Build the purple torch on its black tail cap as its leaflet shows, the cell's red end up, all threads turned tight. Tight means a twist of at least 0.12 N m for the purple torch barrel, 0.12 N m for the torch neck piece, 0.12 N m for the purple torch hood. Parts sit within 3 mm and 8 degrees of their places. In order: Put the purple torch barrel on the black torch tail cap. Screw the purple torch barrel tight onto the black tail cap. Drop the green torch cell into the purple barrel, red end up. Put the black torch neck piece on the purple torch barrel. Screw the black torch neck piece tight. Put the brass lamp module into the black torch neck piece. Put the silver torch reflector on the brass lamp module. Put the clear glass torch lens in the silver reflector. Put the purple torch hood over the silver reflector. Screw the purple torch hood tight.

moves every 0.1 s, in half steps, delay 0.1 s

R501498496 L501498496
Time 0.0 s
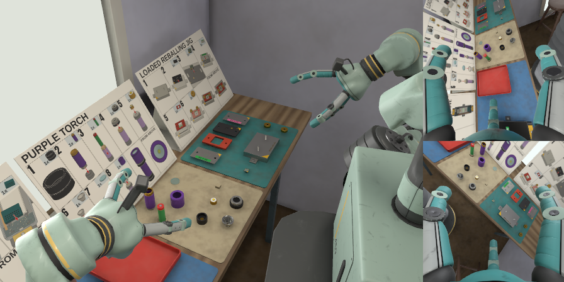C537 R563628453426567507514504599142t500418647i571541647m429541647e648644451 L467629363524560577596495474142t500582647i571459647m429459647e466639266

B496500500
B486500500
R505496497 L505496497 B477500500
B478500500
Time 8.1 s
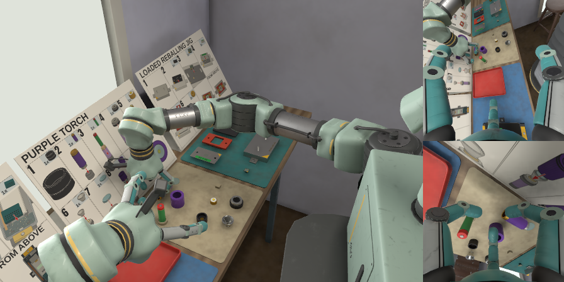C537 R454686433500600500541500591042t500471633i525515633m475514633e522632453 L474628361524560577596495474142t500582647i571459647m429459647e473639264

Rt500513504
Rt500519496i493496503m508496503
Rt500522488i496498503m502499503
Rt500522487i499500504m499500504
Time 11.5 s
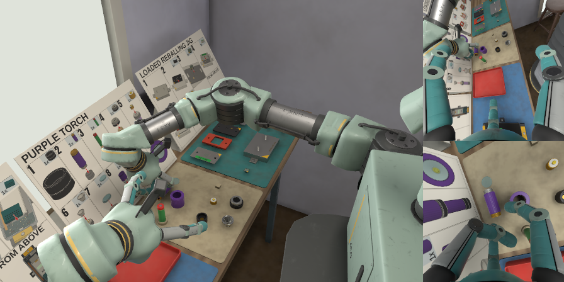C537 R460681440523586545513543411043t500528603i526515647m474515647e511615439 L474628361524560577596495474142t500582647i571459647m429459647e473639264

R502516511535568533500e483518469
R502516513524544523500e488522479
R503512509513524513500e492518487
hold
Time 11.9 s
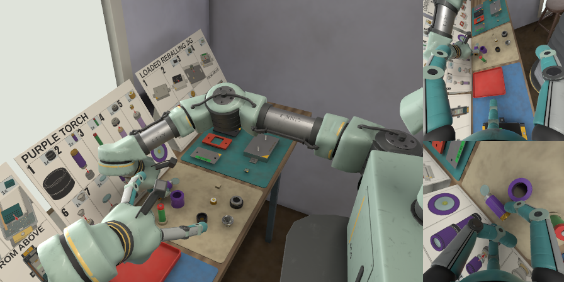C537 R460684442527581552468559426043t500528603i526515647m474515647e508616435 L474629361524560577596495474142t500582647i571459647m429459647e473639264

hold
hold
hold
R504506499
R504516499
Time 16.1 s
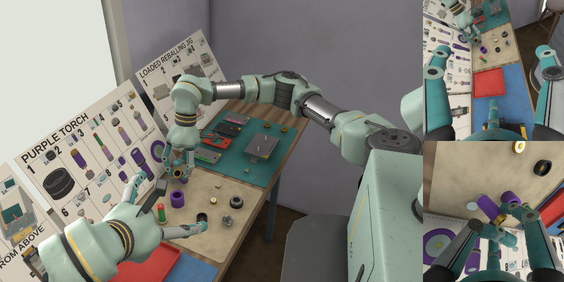C537 R476681451484593467457464417032t500528603i519510648m481511648e556630476 L474628361524560577596495474142t500582647i571459647m429459647e473639264

R549508531430502538500
R534510524445502532500
R522510516461502523500
R513508506476502515500
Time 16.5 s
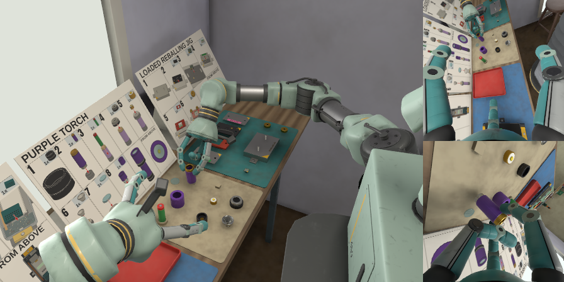C537 R483682456468569436468428438032t500528603i519510648m481511648e572638479 L474628361524560577596495474142t500582647i571459647m429459647e473639264

hold
hold
hold
hold
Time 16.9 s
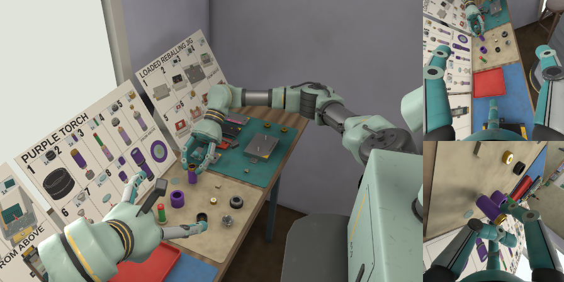C537 R484683457463560429473420447032t500528603i519510648m481511648e574641479 L474629361524560577596495474142t500582647i571459647m429459647e473639264

hold
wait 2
R502496494
hold
hold
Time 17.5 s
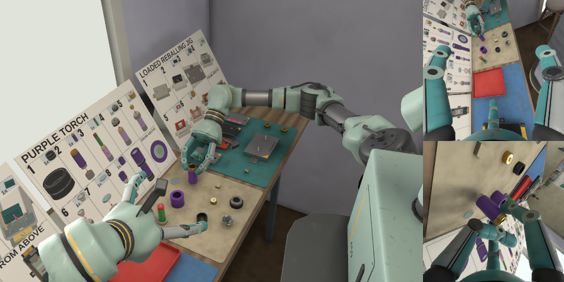C537 R484683456463560429473420447032t500528603i519510648m481511648e575641479 L474628361524560577596495474142t500582647i571459647m429459647e473639264

hold
hold
R501500498
R501504498
R501510498
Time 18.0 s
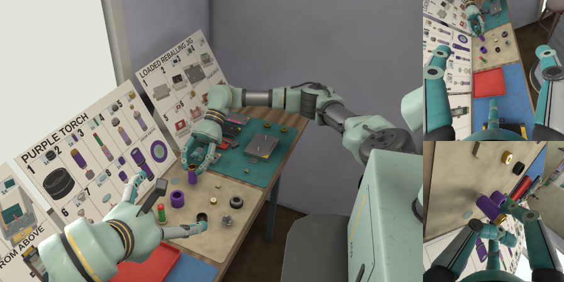C537 R484683456463560429473420447032t500528603i519510648m481511648e575641479 L474628361524560577596495474142t500582647i571459647m429459647e473639264

R501512496
R501512496
R501512496
R503512499
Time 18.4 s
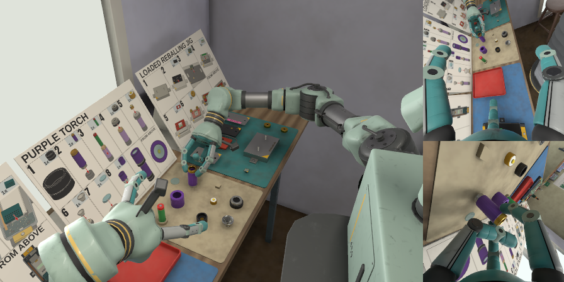C537 R484685456463560429473420447032t500528603i519510648m481511648e574642479 L474628361524560577596495474142t500582647i571459647m429459647e473639264

R503512499
R503510499
R501494498
hold
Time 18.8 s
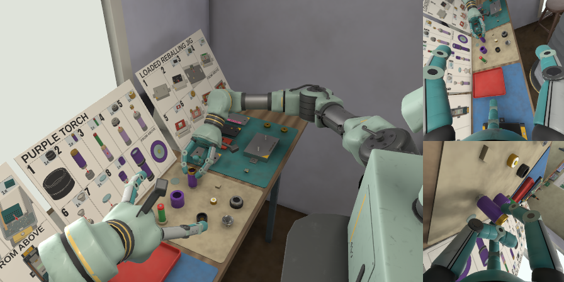C537 R484687456463559429473420447033t500528603i520512649m481513649e574642479 L474628361524560577596495474142t500582647i571459647m429459647e473639264

R501492496
hold
hold
hold
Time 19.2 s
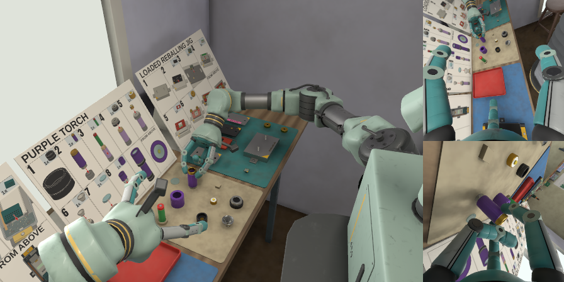C537 R484686456463560429473420447033t500528603i520512649m482512649e574642479 L474629361524560577596495474142t500582647i571459647m429459647e473639264

R503496499i505503500m495503500
Ri504503499m496503499
hold
Ri505503500m495503500
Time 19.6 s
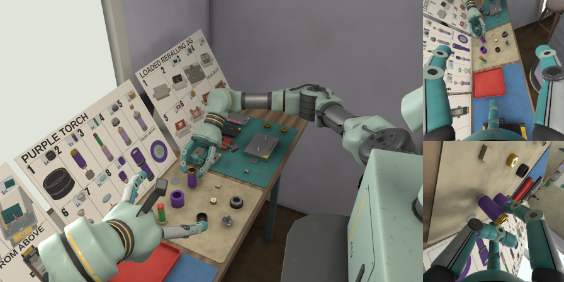C537 R484686456463560429473420447037t500528603i523513648m479514648e574642479 L474628361524560577596495474142t500582647i571459647m429459647e473639264

Ri503502500m496501500
Ri502501499m497500499
hold
hold
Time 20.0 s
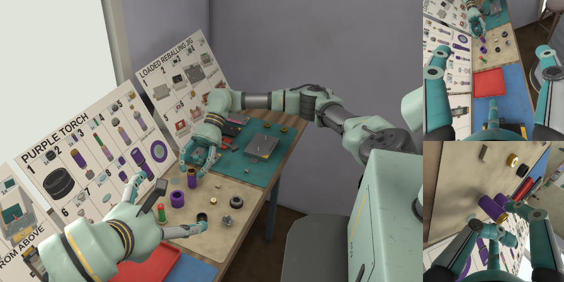C537 R484686456463560429473420447042t500528603i526515647m475515647e574642479 L474628361524560577596495474142t500582647i571459647m429459647e473639264

hold
hold
R503484497
R501470496
R502452494508500496500
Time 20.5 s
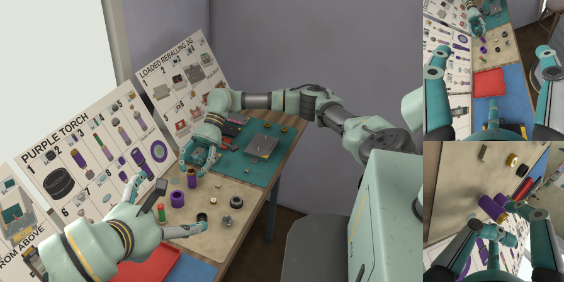C537 R484686456463560429473420447042t500528603i526515647m474515647e574642479 L474629361524560577596495474142t500582647i571459647m429459647e473639264

R499440491515498492500
R498444489534498482500
R496452488551498475500
R496462486564498467500
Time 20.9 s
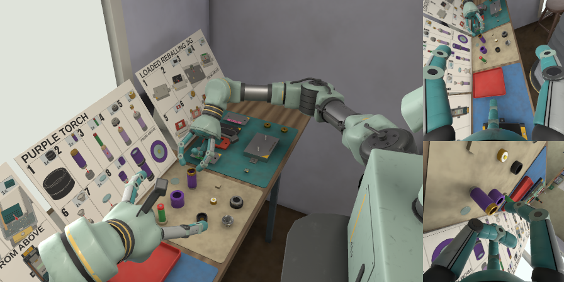C537 R484678456467568434469426440043t500528603i526515647m474515647e574638480 L474628361524560577596495474142t500582647i571459647m429459647e473639264

R496466486571498465500
R494468485573500464500
R494470487573500464500
R494472487570500467500
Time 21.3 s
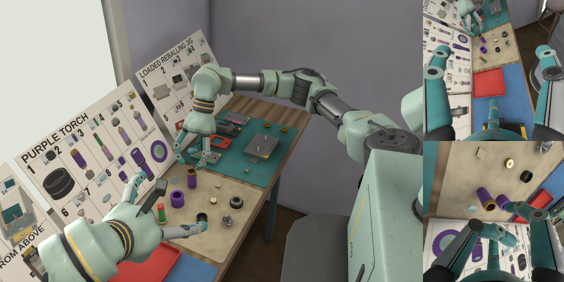C537 R484674454482591463459458419042t500528603i526515647m474515647e567630480 L474629361524560577596495474142t500582647i571459647m429459647e473639264

R494474487563500470500
R496478488550500477500
R497484491535500482500
R500490494521500488500
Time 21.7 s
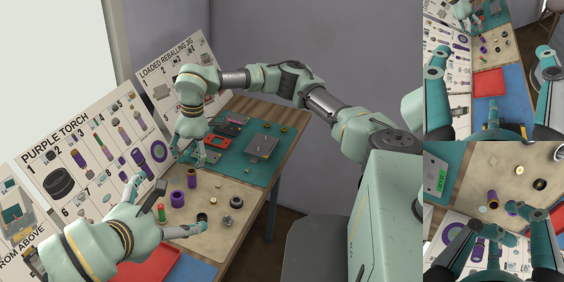C537 R483671454496600493456492411043t500528603i526515647m474515647e555621476 L474629361524560577596495474142t500582647i571459647m429459647e473639264

hold
hold
hold
hold
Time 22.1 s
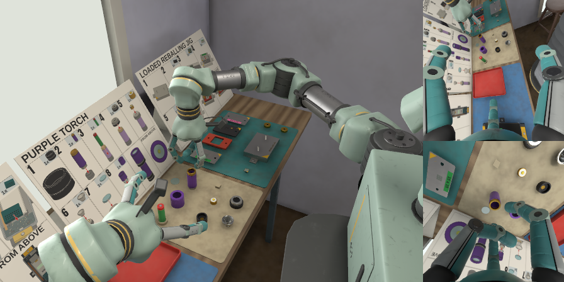C537 R483671454500600500456500410043t500528603i526515647m474515647e551619474 L474628361524560577596495474142t500582647i571459647m429459647e473639264

hold
R501498496500480500500t500490511i497498491m503498491
R501500496500458500500t500463526i499499486m501499486
R501502498502428501500t500450525m499500488
R501504498502402501500t500459517
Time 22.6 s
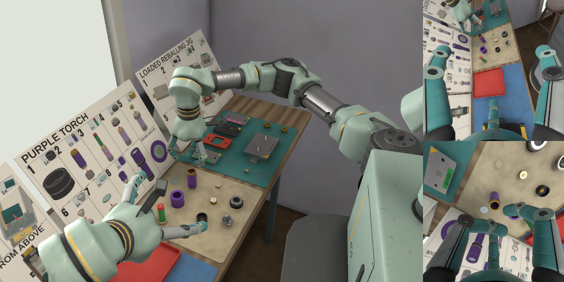C537 R483671453500600500466500406023t500506622i523513636m477513636e550618474 L474628361524560577596495474142t500582647i571459647m429459647e473639264

R503506499499382502500t500478504
R503508497500368500500t500491501
R503508499500362500500t500495501
R503508499500358500500t500496502
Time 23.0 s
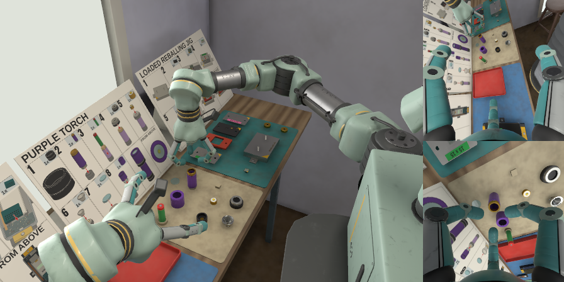C537 R483672453500600500524500403040t500474631i525514633m475514633e551617474 L474628361524560577596495474142t500582647i571459647m429459647e473639264

R503508499500358500500t500498501
R501506498500358500500
R501506498500358500500
R501508496500358500500
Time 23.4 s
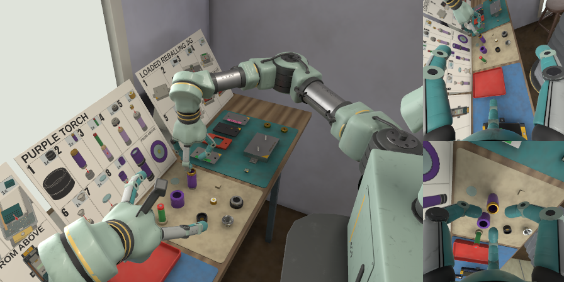C537 R483674454500600500583500445042t500471633i525514633m475514633e551614474 L474628361524560577596495474142t500582647i571459647m429459647e473639264

R503506499499368502500
R503506497500384500500
R503504499499408502500
R503502499500432500500
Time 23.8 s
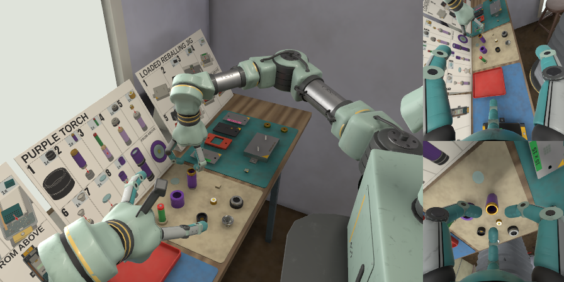C537 R483675454500600500600500509042t500471633i525514633m475514633e551613474 L474628361524560577596495474142t500582647i571459647m429459647e473639264

R501500498500458500500
hold
hold
hold
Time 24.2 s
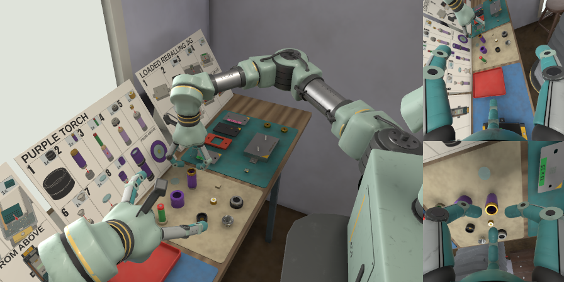C537 R483676454500600500595500532042t500471633i525514633m475514633e551612474 L474628361524560577596495474142t500582647i571459647m429459647e473639264

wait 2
R502510494
R501524492
R501542492
R500552494
